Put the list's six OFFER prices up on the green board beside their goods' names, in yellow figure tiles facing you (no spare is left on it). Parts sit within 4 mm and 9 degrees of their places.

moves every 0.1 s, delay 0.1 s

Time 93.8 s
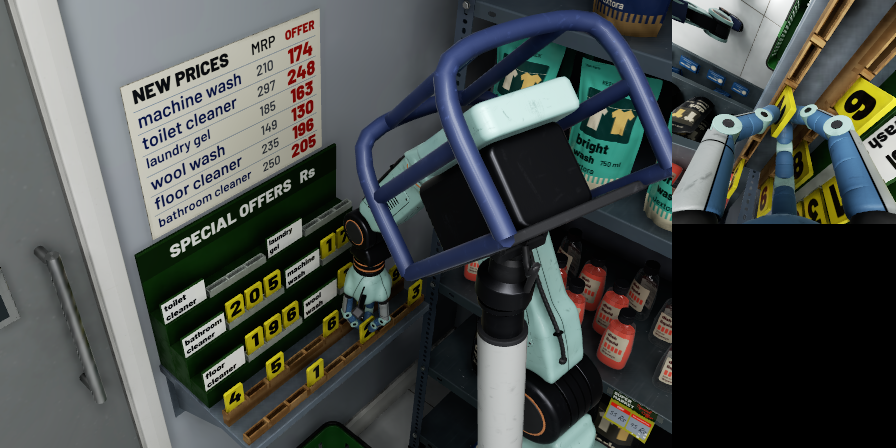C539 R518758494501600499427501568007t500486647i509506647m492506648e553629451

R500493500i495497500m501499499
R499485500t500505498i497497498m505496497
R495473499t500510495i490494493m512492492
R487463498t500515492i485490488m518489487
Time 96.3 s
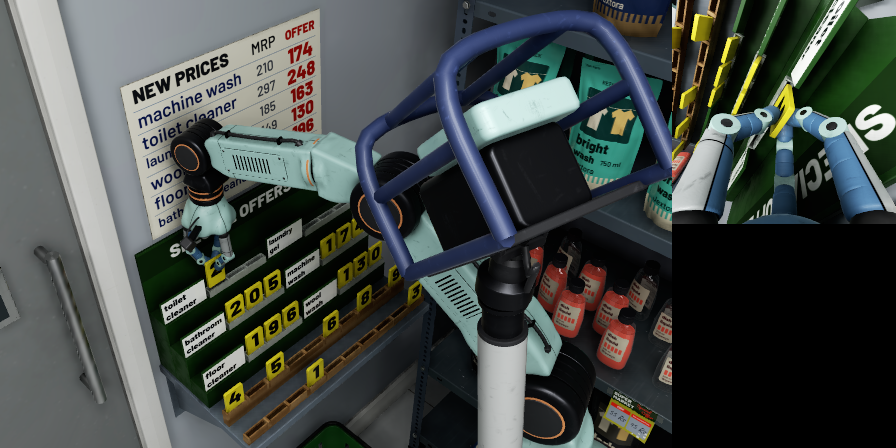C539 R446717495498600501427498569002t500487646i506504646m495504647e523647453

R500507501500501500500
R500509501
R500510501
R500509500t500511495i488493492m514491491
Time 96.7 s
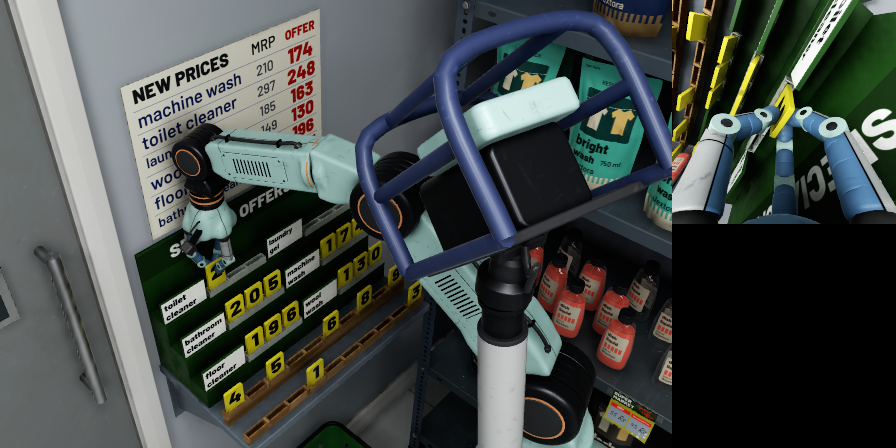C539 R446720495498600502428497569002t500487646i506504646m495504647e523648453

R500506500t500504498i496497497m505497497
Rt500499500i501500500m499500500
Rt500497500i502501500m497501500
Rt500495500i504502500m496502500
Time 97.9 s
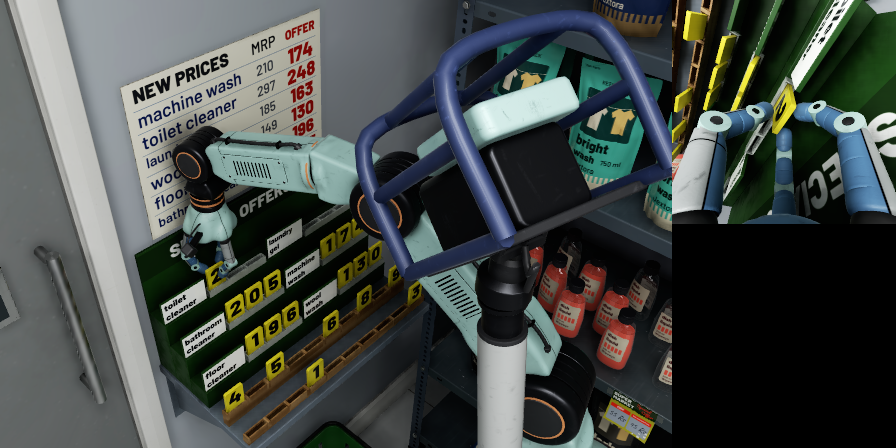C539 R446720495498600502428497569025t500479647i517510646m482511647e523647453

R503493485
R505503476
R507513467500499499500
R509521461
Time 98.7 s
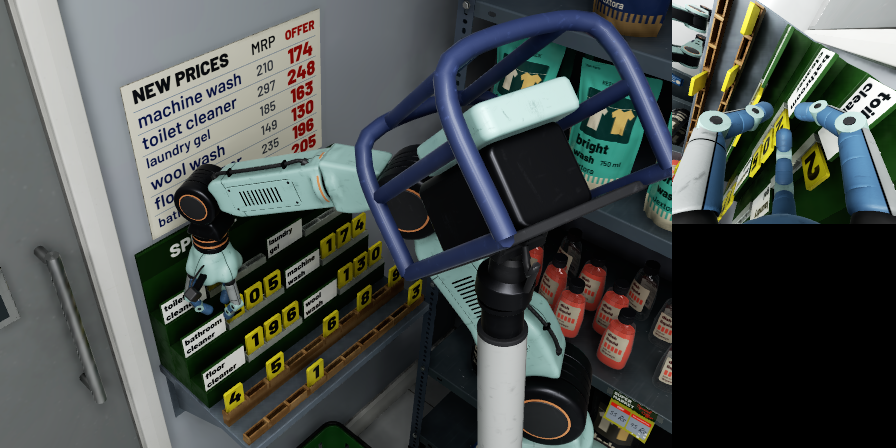C539 R451727471500600501427499569026t500479647i518511646m482511647e530638443

R508528462
R508529465499500499500
R506527475
R504524484498499500500
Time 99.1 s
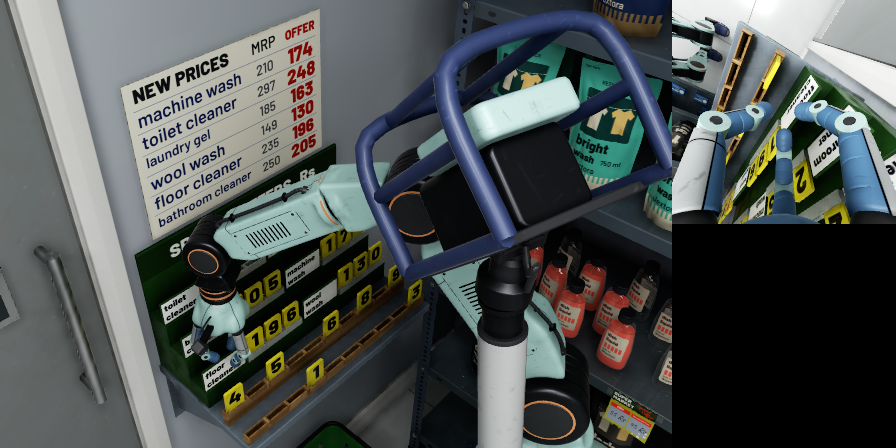C539 R455739455500600501427500569026t500479647i518511646m482511647e530636437

R502518492
R500512497
R500505500
hold
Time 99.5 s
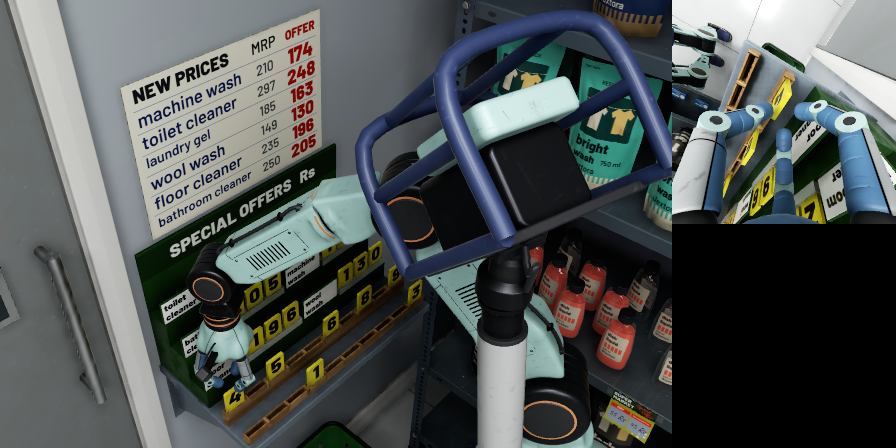C539 R456747450501600499427501568026t500479647i518511646m482511647e528637437

R500500500
hold
hold
R500506500
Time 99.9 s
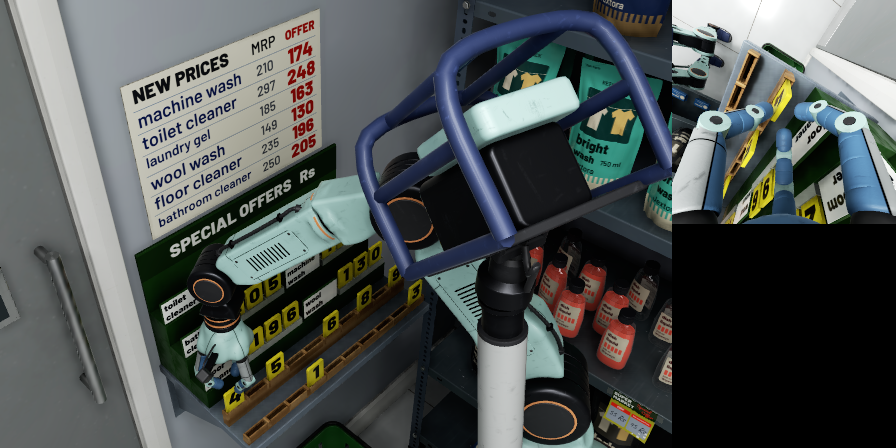C539 R456748450500600499427501568026t500479647i518511646m482511647e528637437

R500511500
R500513500
R500512500t500506500i496497500m504497500
R500508500
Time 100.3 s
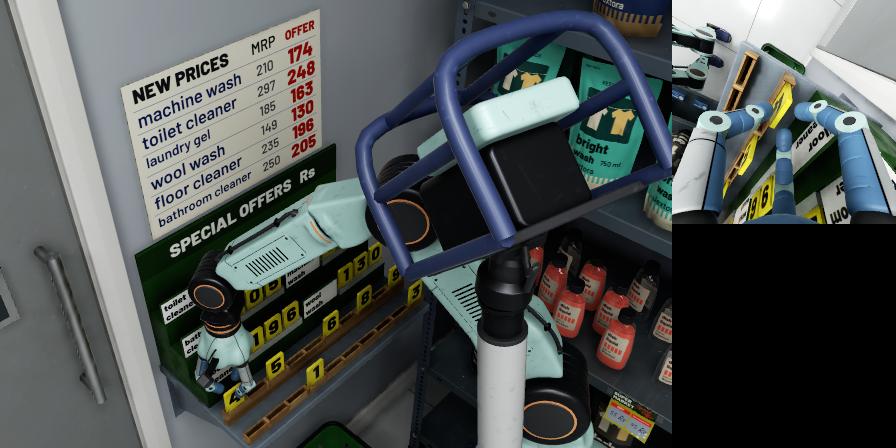C539 R456752450501600499427501568026t500479647i518511646m482511647e526639437

R500505500t500506500m505497500
R500503500t500506500i496498500m505498500
Rt500506500i496498500m505498500
Rt500506499i496498500m505497499
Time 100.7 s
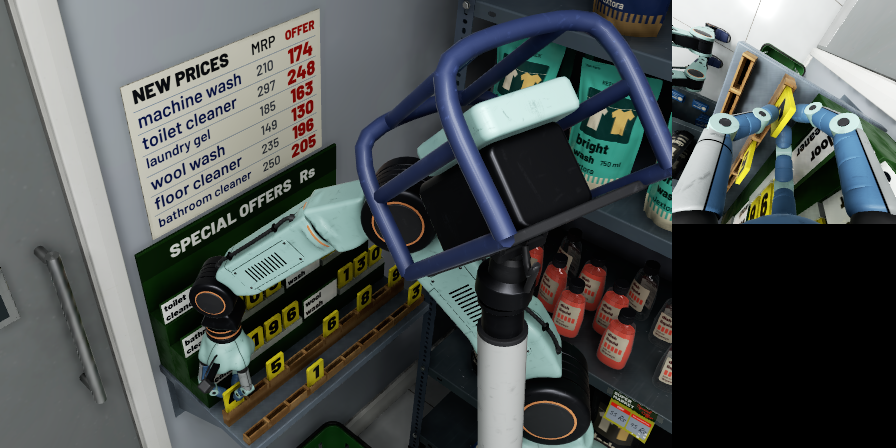C539 R456754450501600499427501568014t500486647i513508646m487508647e525640438

Rt500500499i496497500m500499500
Ri495497500
R500499501i495496499
R500494501i494496499
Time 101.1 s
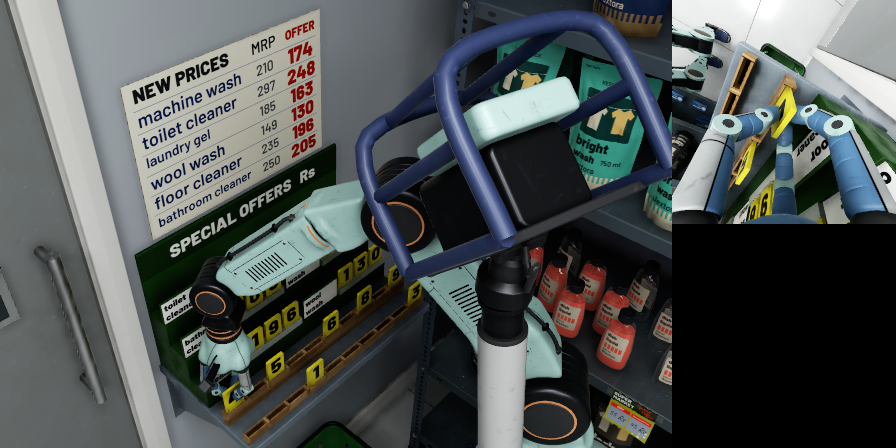C539 R456754450501600499427501568010t500487647i510507647m489507647e525640438

R500486500t500505498i496497497m505497497
R500473501t500510495i491493493m511493493
R500462505501501500500t500515492i486490489m516490490
R502458515t500516491i486489489
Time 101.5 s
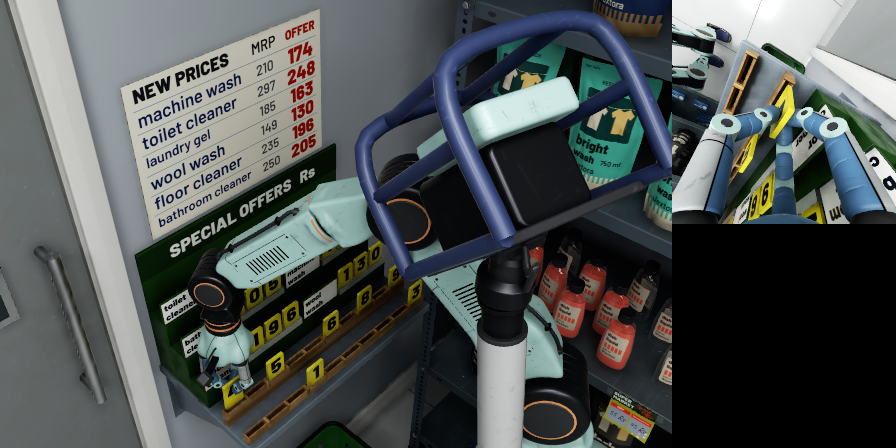C539 R456748450500600499427501568004t500487647i506505646m492505645e528638437

R503459525t500515492i487489490
R503463534500500500500
R502469539
R502473542501500500500m511491493
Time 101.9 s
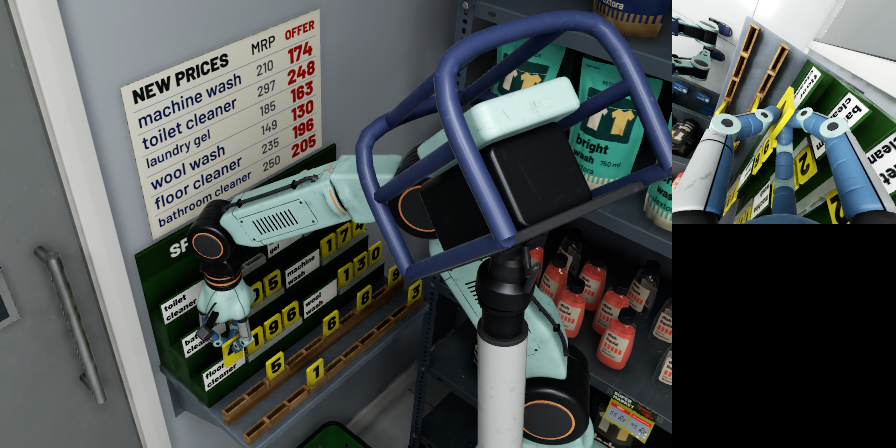C539 R457730460500600500427500569002t500488646i505505645m493505644e534634439

R502475544
R501478545501500501500
R499482546i488488490
R497486546
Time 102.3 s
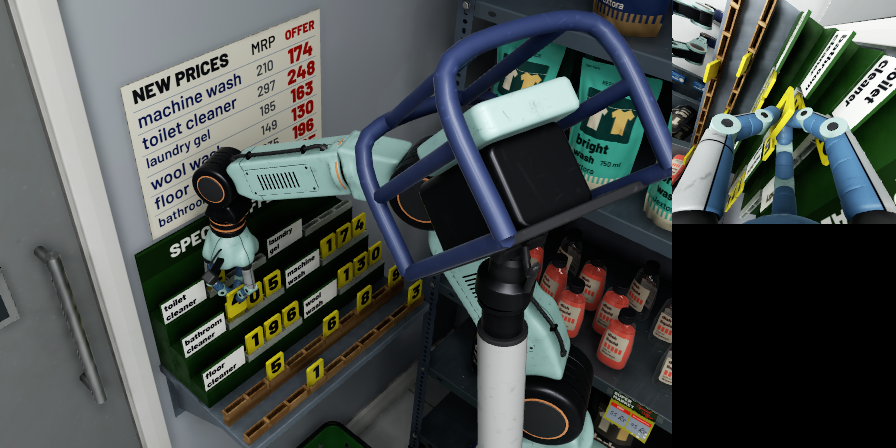C539 R457719480499600500427499569002t500488646i505505645m493505645e535635444

R495489546501500500500
R494496538m510490492
R493503530
R494507518501500501500i489487491m510490493
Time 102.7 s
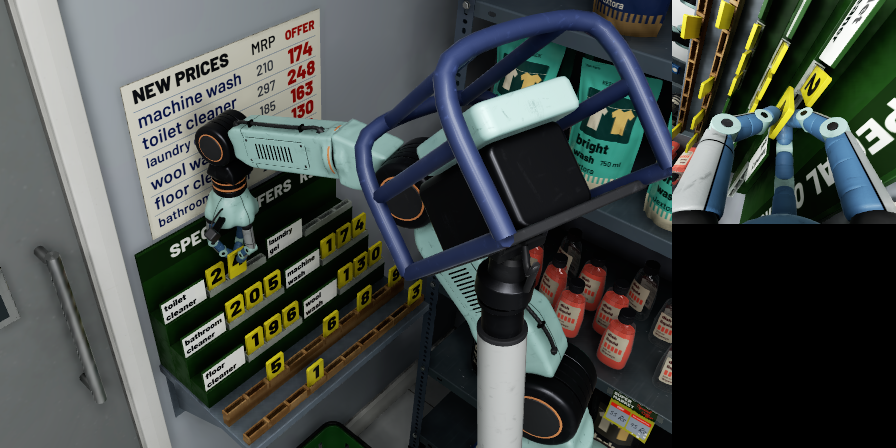C539 R455714499499600501427499569002t500488646i505504645m493504645e530642453

R496508508
R499505502
R500502500
hold
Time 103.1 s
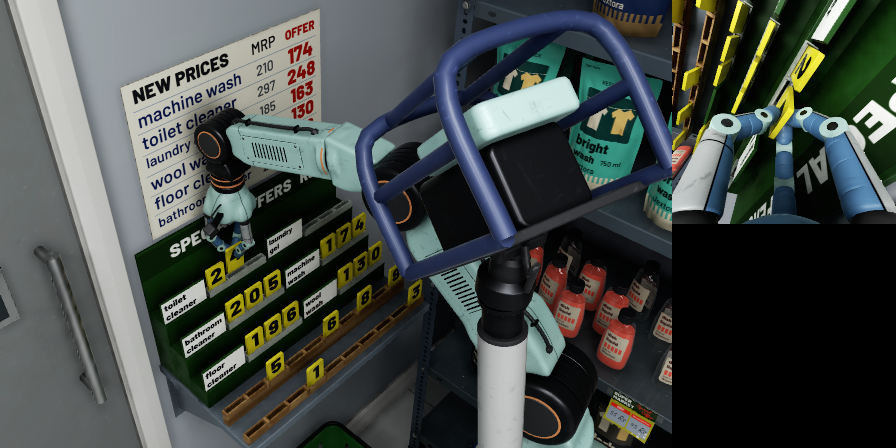C539 R454717504498600501427498569002t500488646i505504645m493504645e528645456

Rm509490493
hold
R500502499500500498500
R499504498
R499507498i490486491m508490494
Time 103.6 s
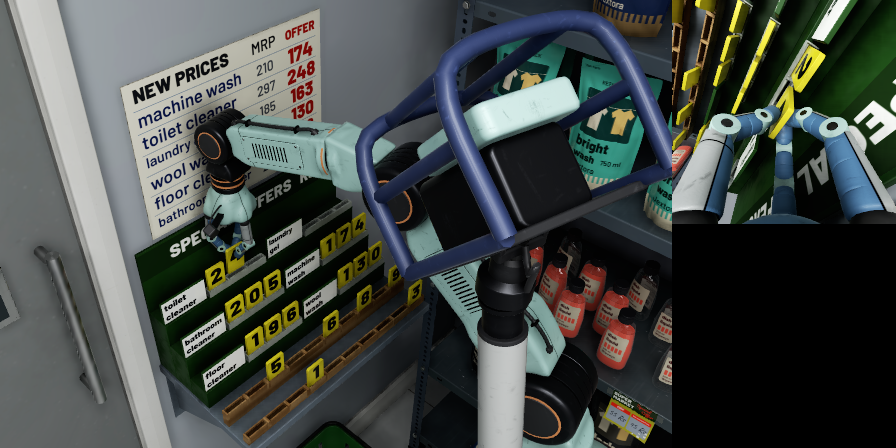C539 R454717503499600502427498569002t500487646i505504645m493504645e527645456

R500509499499499499500
R500510500t500516491
R500509501500500500500t500515492i485491489m514492490
R500506500t500510495i491494493m509495494
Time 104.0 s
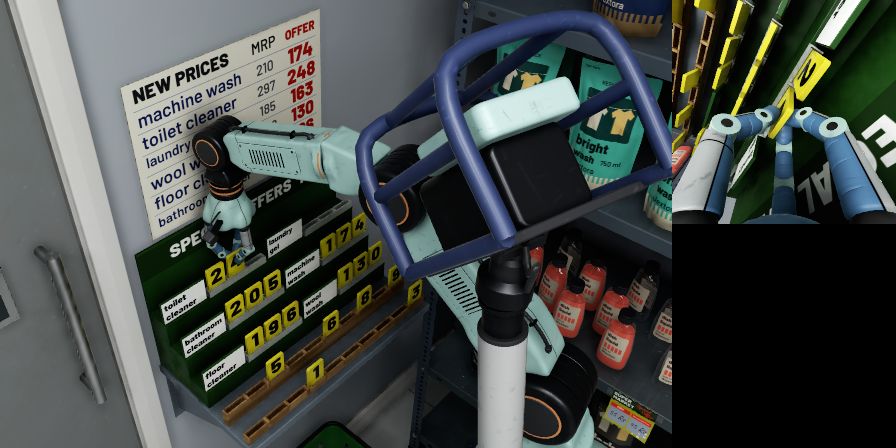C539 R454721503500600501427499568002t500487647i505504646m493504645e526646456

Rt500502498i501500498m499500499
Rt500496500i509504501m492504502
Rt500495500i510504501m491504502
Rt500496500i510504502m491504502
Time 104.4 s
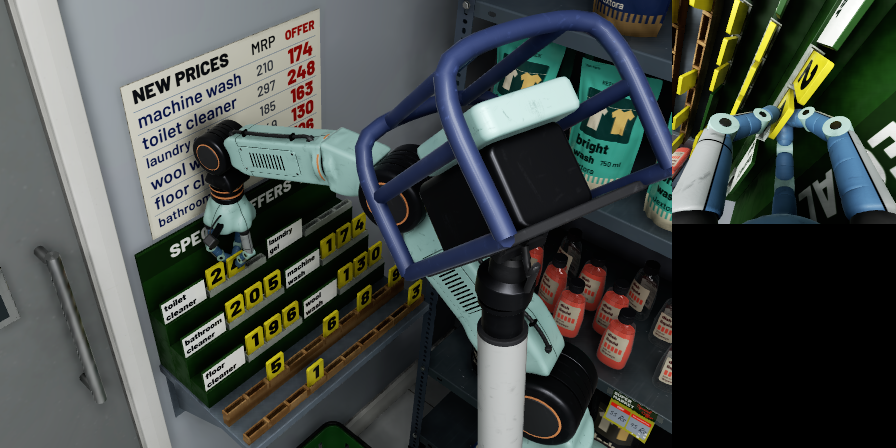C539 R454722503500600502427499568007t500486646i508506645m492506645e526646456

Ri504502501m496502501
Rm499500500
R500499500t500497500i502501500m498501500
R500494500
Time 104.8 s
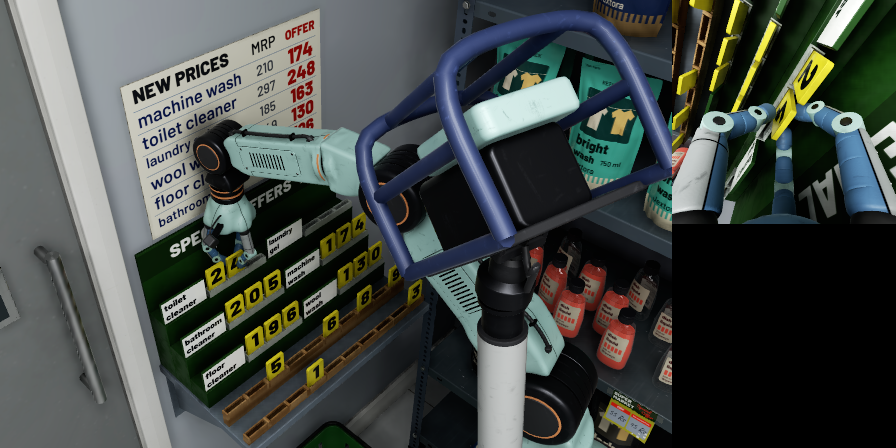C539 R454722503500600502427499568021t500482646i516509647m484509647e526646456

R500488500i502501500
R503483501
R508483502
R519492503
